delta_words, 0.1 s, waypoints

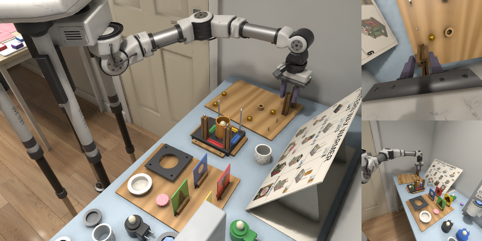R 351 658 835, 0 100 0, -71 0 70, 36. Base. Camera 754, -6 66 75, 100 8 0

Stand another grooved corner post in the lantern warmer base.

R down 3 tipaway 0 close 36 B500500500
